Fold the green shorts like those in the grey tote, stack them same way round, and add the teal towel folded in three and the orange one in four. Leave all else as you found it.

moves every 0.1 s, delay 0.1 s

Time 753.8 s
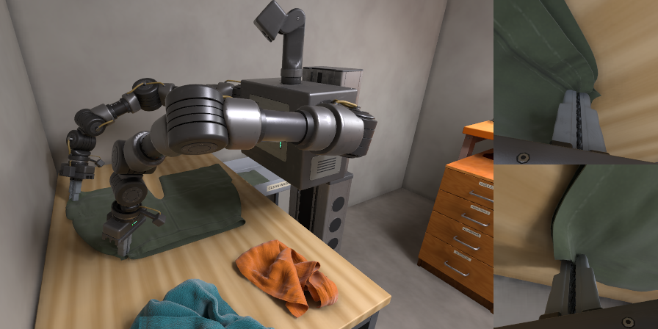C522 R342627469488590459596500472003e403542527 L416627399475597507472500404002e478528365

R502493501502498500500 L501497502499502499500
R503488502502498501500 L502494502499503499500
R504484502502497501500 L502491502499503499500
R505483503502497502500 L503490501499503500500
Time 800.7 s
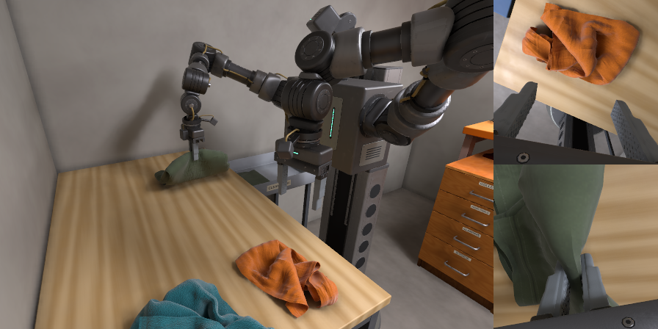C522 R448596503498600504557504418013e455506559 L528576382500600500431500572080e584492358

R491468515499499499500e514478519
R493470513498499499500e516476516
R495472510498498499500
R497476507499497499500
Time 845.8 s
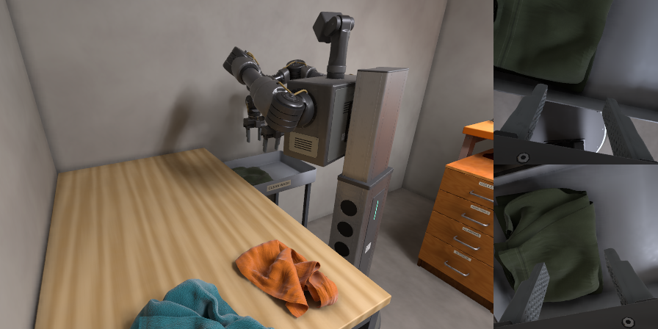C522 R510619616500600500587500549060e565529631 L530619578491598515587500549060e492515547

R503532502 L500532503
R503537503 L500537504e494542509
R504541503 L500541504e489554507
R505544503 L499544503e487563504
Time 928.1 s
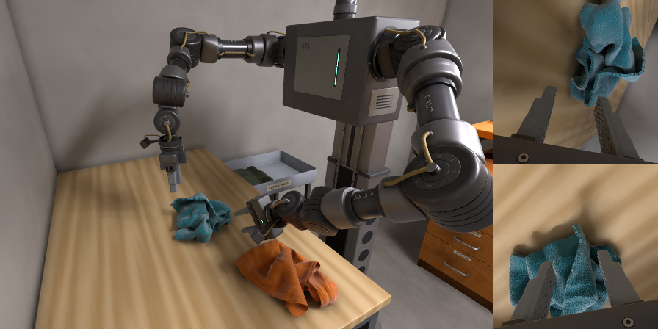C522 R443601445500600500498500600047e449499496 L495616419437553556460416535042e574546339

R501508500 L498504501
R502516500 L496508503
R502521500 L495510504501500501500
R502520500500500501500 L494509505
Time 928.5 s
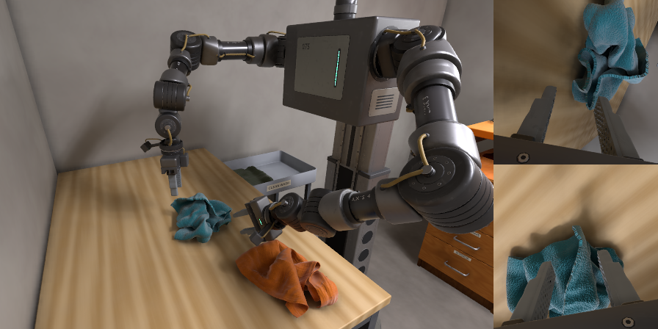C522 R444605444500600500498500600047e449502496 L494618420437553556460415535042e574547340

R502518500 L493507505
R502517500 L493504506
R500515500 L493502506
R501514501 L493501508
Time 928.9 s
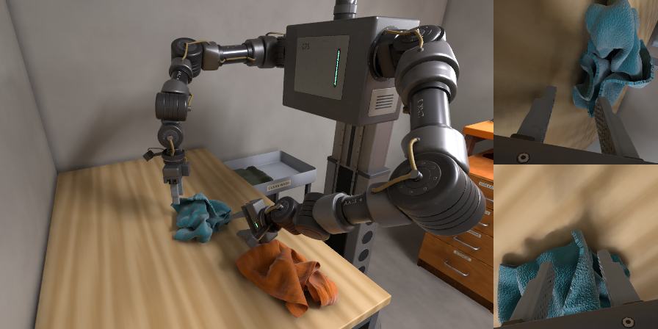C522 R445613444500600500498500600047e450508494 L491621422436552556461415534042e571551343

R500513501 L491501508
R501513501 L491501508
R501512500 L490500508500499500500
R500510500 L489499509
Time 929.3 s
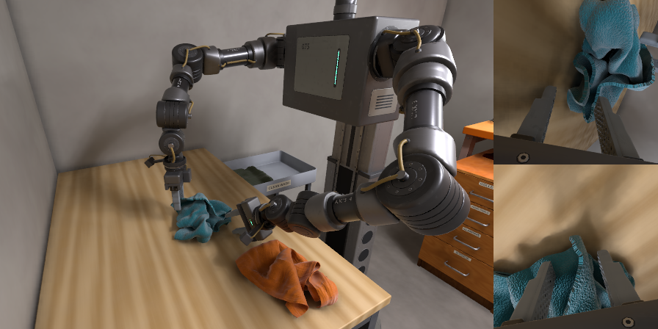C522 R445618445500600500498500600047e451511494 L488621425436552556460415534042e568552345

R500509500 L488500510
R500509500 L489500510
L493500506
R500502500
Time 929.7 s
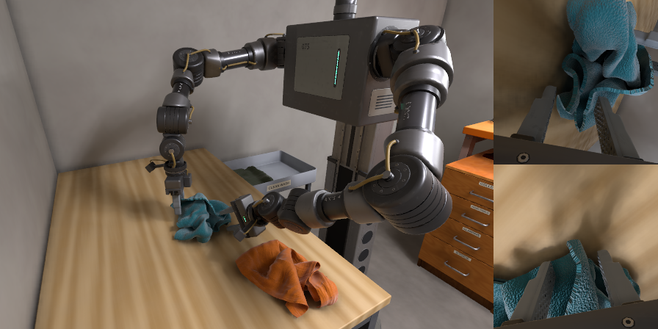C522 R445622445500600500498500600047e452515493 L483621429436552556460415534042e563554348

hold
hold
hold
hold
R500499501500500500491 L500500501500500500493
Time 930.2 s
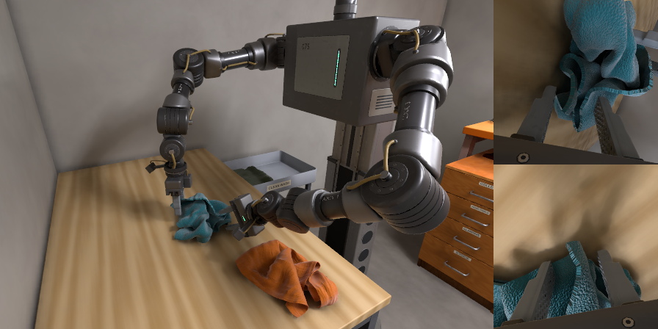C522 R445622445499600500498500600047e452515493 L483621429436552556460415534042e563553348

R500499501500500500483 L500500501500500500486
R500499501 L499500501
R500499501500500500484 L499500501499500500493
hold
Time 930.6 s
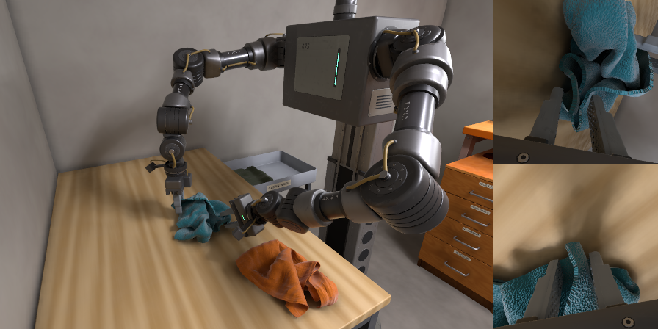C522 R445622445499600500498500600022e451515493 L483621429436553556460415534021e563554348

R500500501500500499492 L500499501500501500493
R500500501 L500499501
R500499501500500500494 L499500501500500500495
R500499501
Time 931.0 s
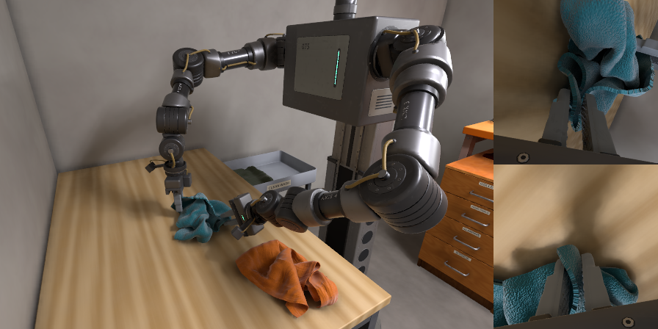C522 R445622445500600500498500600008e451515494 L483621430436553556461415535008e563553348

R500499501500500500495 L500500502500500500495
hold
R500499501 L499500502
L499500501
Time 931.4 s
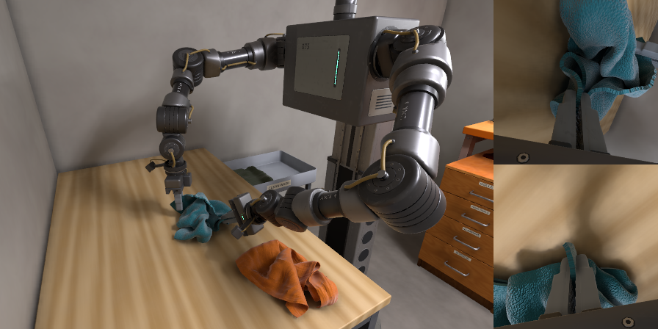C522 R445621446500600500498500600003e451514494 L482621430436553556460415535003e562554349

R500500501
hold
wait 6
R498487503500503500500 L501490499497502501500e495488494
R497474507500505500500e493478510 L501479497494505502500e492479490
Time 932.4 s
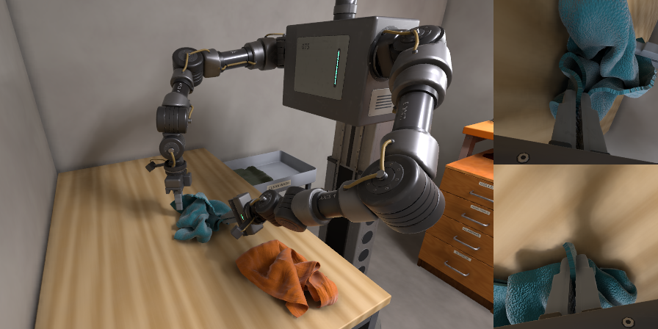C522 R445621446500600500499500600003e451514495 L482621430436553556461415535003e562553348

R495466509500506500500 L501473497492506502500
R496467510500506500500 L500474497492507502500
R495468509500506500500 L499474497492507502500
R495469509500506500500 L498475496492506503500
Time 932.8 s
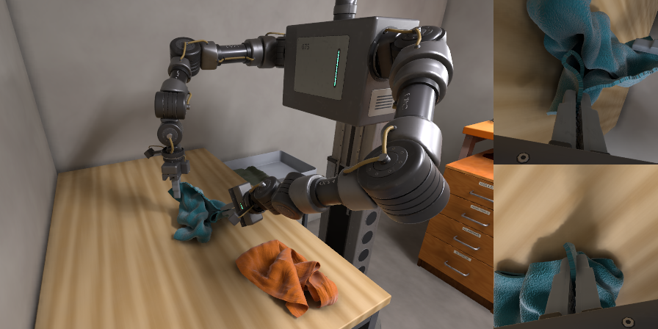C522 R443608449500600500507500600003e447503501 L482611429439557555467418547003e558543344

R494471510501506499500 L498475497492506503500
R495472510500506499500 L498476497493506503500
R494473511500507500500 L497476497493507502500
R494474512500507500500 L497477497492507502500
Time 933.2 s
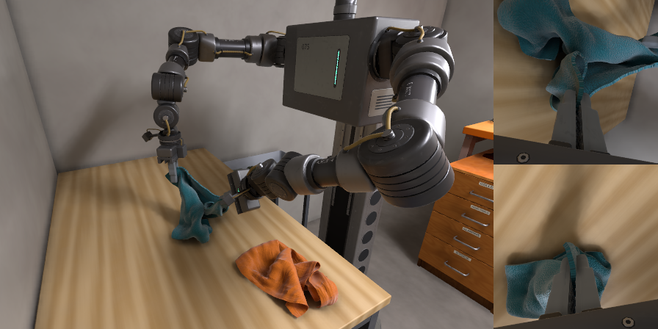C522 R441597453500600500515500599003e446496507 L482601428441560554474422557003e556534341

R493476512500507501500 L495477497491508504500
R492477512499508501500 L495477498490510506500e488471498
R491478512499509502500 L494478497489512507500e488471499
R490478512498509502500 L492478497488513506500e488472500
